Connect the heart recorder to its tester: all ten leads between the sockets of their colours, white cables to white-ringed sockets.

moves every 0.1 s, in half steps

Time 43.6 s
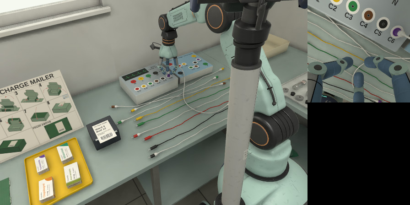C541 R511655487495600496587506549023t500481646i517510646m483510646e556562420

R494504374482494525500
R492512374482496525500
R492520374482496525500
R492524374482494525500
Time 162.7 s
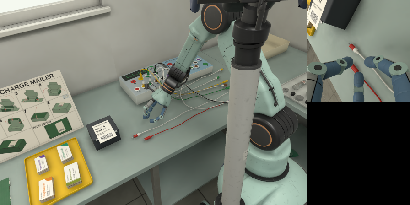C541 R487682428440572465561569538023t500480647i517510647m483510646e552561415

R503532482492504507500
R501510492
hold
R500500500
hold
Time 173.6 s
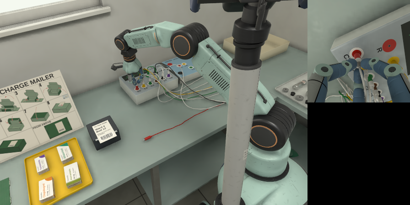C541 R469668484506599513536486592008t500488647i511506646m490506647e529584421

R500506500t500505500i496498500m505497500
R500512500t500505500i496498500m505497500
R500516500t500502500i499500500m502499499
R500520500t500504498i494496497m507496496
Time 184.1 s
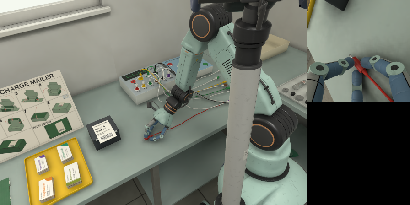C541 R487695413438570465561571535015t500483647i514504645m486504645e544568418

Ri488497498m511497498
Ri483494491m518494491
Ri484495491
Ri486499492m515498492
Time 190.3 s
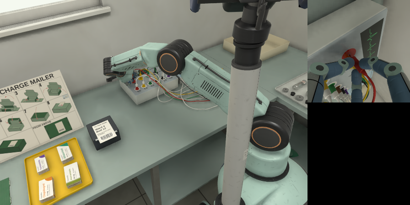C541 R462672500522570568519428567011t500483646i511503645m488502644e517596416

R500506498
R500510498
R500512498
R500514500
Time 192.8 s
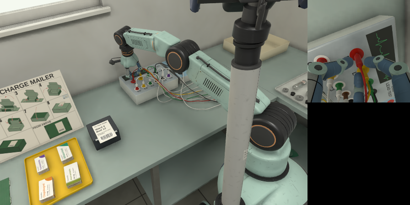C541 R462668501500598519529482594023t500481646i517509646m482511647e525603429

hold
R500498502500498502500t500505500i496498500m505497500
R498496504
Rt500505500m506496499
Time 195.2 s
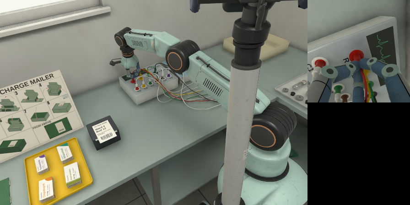C541 R462670501499598519528482594000t500495646i510504647m493504647e525603430

Rt500503498m507497497
Ri493498497
hold
Ri494498497
R500498500t500500499i497500498m503499498
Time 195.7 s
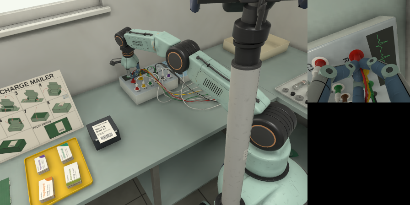C541 R462670501499598519528482594001t500494646i510504647m492504647e525603430

R498494500t500492500i503504499m496503499
R498480500500498500500t500488500i506506499m491506499
R502462500498494498500t500488501i507506500m491506499
R515442493494488494500m491506500
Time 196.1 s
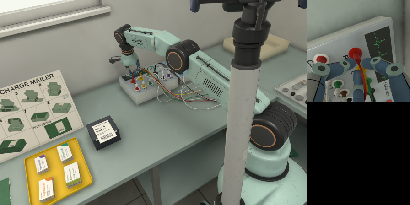C541 R462665501499598518526483595016t500483646i514508646m486507646e525603430

R533430485491478489500t500497500m494505500
R562426473487466485500m497503500
R585434461482458481500m500500501
R601448452482454477500m502499500
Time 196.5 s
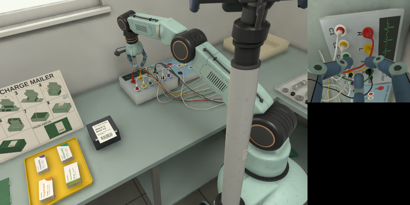C541 R475650496506599510502490599025t500480646i517510647m481511646e531589427

R604468450480452475500m502498500
R606482450480450475500
R610490449480450475500
R610496447478450478500
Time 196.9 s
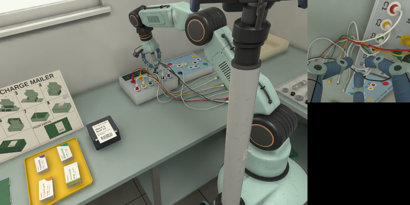C541 R495645487519598503469503595023t500480646i517510647m483510646e543570420

R610502447478450476500
R612504447480450475500
R610504447480450475500
R610504445480450475500
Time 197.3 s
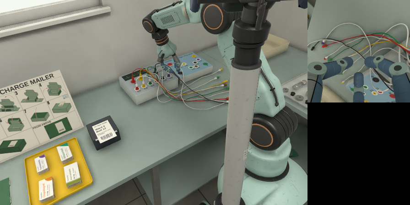C541 R523645474537593500436525572023t500480646i517510647m483510646e553558411

R610506445480450475500
R610504445480450475500
R612504447480450475500
R610506447480450475500
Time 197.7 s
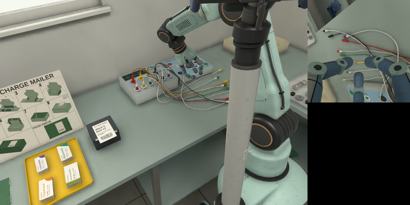C541 R547646463552586505420546540023t500480646i517510647m483510646e563549401

R610508445480450475500
R606512448480450477500
R602522450480450477500
R593540455482452477500
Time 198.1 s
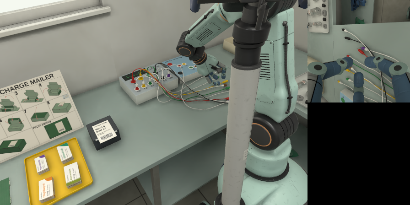C541 R568647454561578514421560506023t500480646i517510647m483510646e572543390

R577554462484458479500
R552560472487468483500
R531556484489476489500
R513534493
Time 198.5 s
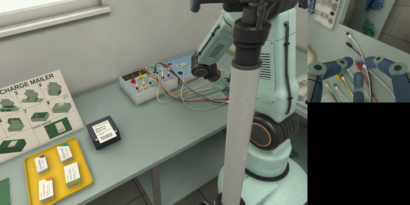C541 R584660447566571525433570476023t500480646i517510647m483510646e572544391

R504512498498496498500
hold
hold
hold
B501497500
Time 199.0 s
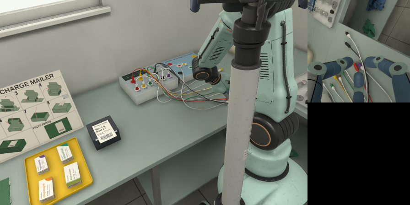C541 R584662446566571525434571474023t500480646i517510647m483510646e571544392

B503491500
B505483499
B506477499
B507472499
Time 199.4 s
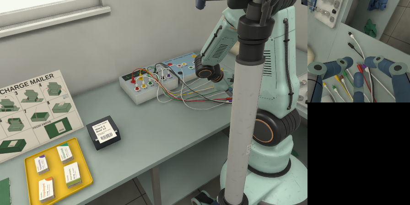C541 R589662451566571525434571474023t500480646i517510647m483510646e575544397

B508469499
B509467499
B510466499
R500500500 B509467499
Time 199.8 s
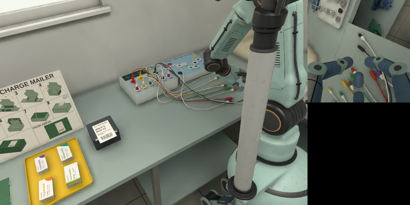C541 R599662462566571525434571474023t500480646i517510647m483510646e586544408

B508469499
B508473499
B507478499
B505483499
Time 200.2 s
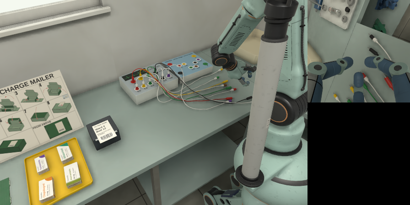C541 R608662471566571525434571474023t500480646i517510647m483510646e594544417

B502490499
hold
hold
hold
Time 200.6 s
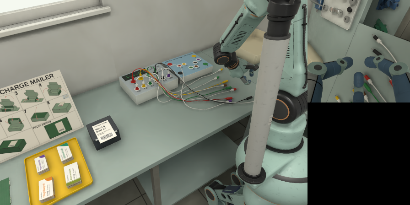C541 R611662473566571525434571475023t500480646i517510647m483510646e596544419

hold
hold
hold
hold
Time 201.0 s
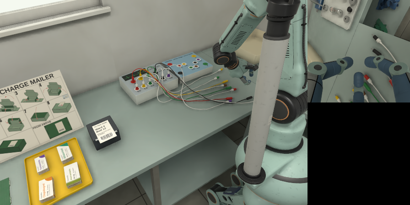C541 R610662473566571525434571475023t500480646i517510647m483510646e596544419

R495520490
R490540479500502500500
R486554473500504500500
R483560469
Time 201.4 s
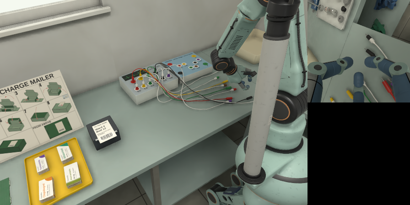C541 R608669469567571524434571476023t500480646i517510647m483510646e591547424

R485556471500502500500
R488546475500502502500
R493526487500502502500
hold
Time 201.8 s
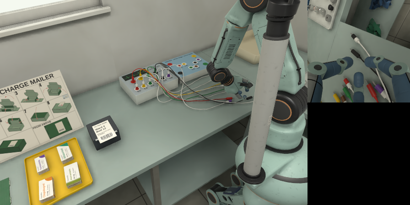C541 R606678464567570523433571477023t500480646i517510647m483510646e584552430

R500500500
hold
R504502502i499499500
R519518514t500505498i494496497m506497497
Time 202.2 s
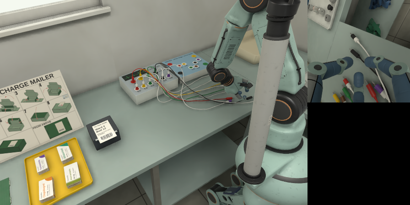C541 R606679464567571523433571477023t500480646i517510647m483510646e584552430

R537534529t500501500i499499500m501500500
R543542536t500506498i492496497m508496497
R543540534t500510495i487493493m513493493
R539540529500500500500t500501499i498499499m502499499
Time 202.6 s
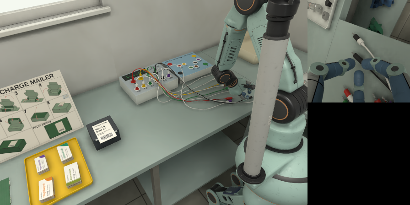C541 R614686470567571523433571477013t500485645i512507645m488507645e583558441

R532538523t500496502i506503503m494503503
R519530514t500493504
R507522505
R500520502
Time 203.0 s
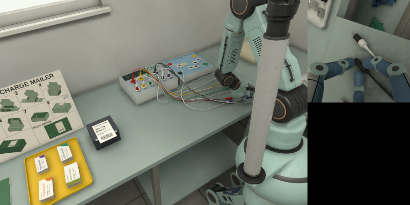C541 R619694475567571522433571477018t500483646i514508646m485508646e583564449

R500518500
hold
Ri501505501m499504502
R504506502i501506502m499506502
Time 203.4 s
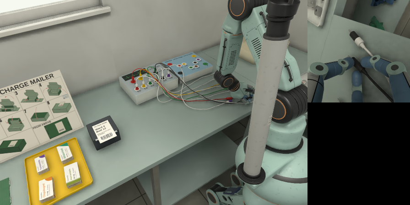C541 R619696474567571523433571477016t500482647i515504645m485504645e582565450

Ri501507502m499507503
Ri502508503m498508503
R502506500i502509503m498509503
Ri489498499m512497498
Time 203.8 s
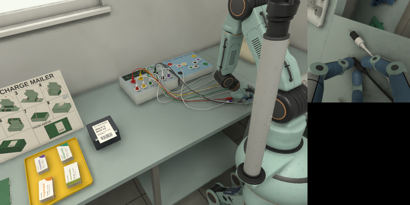C541 R619695475567571523433571477016t500482647i514504645m486504645e582565450

Ri482494492m518494491
Ri484495492m517495491
Ri486499493m514499493
Ri487501494
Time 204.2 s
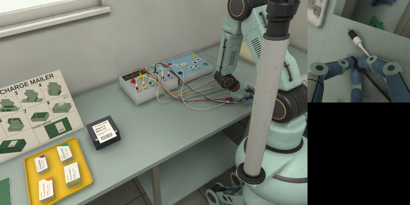C541 R619696475567571523433571477011t500482647i512500645m489501644e582566451

Rm513501494
Ri487502494
hold
hold
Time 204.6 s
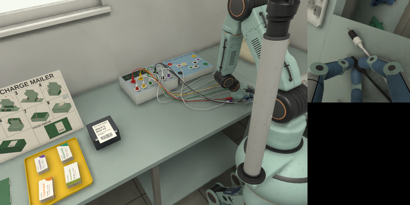C541 R619696475567571523433571477011t500482646i512501644m489501644e582566451

hold
R500494500
R500488498
R500482498
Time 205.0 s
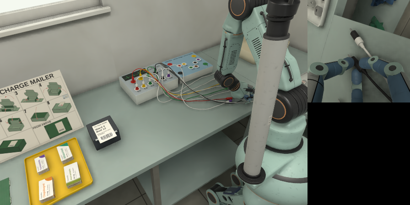C541 R619695475567571523433571477011t500482646i512503645m489502644e583564449

R500478498
R500472500
R500470500
R500482500
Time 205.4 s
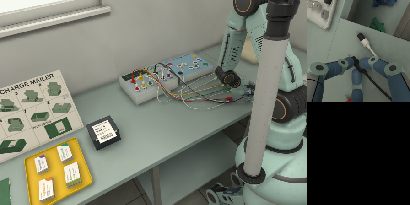C541 R619689474567571523433571477011t500482646i512503645m489502644e585560445

hold
hold
R500500500
hold
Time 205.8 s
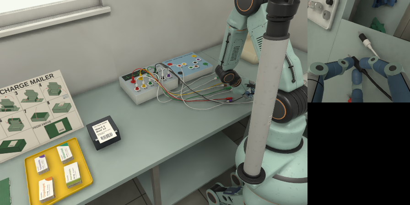C541 R619689474567571523433571477011t500482646i512503645m489502644e585559444

R496496502498500502500
R481480512493498511500
R466462523488496521500
R453446534483496530500
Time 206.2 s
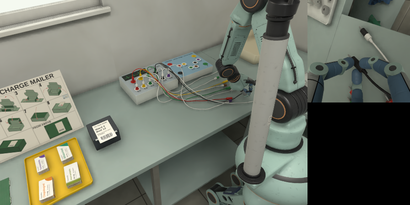C541 R616686476563575521430566474011t500482646i512503645m489502644e589554438

R443438541479496536500
R434436546477494540500
R430442548477492540500
R426450551475492540500
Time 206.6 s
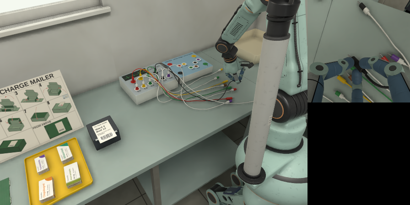C541 R600671486536593508415537461011t500482646i512503645m489502644e597547428

R424458553476492542500
R421466555476492544500
R421474555476494542500
R417484558476494542500
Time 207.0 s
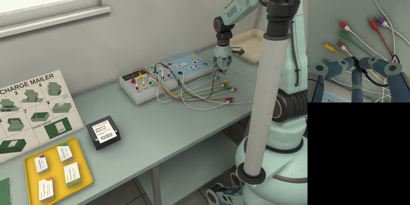C541 R582663497506600492412502453011t500482646i512503645m489502644e598550434

R417492559478492542500
R415498560478492542500
R413502560476494542500
R413506560475494540500
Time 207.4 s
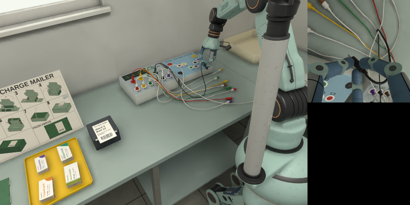C541 R563661510477594475419467451011t500482646i512503645m489502644e595561451

R411510560475494540500
R411514558477494540500
R415520556477494538500
R424528549481496532500
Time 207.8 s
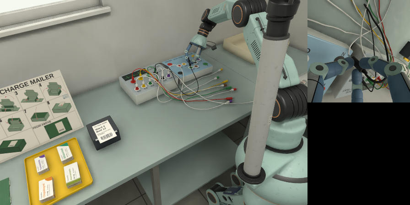C541 R543662522454579458435439455011t500482646i512503645m489502644e591583469

R437538542484498525500
R460542524489500517500
R481540510495500508500
R494524501
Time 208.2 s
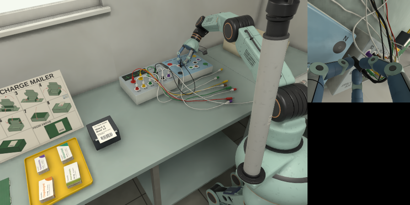C541 R533669528445569452445427459011t500482646i512503645m489502644e589601478

hold
hold
hold
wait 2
R502502500
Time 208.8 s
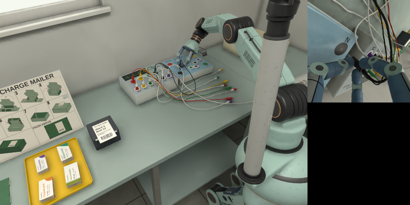C541 R533670528445568452445427459011t500482646i512503645m489502644e589601478

hold
hold
hold
R500508500500500502500
R500516502498500504500
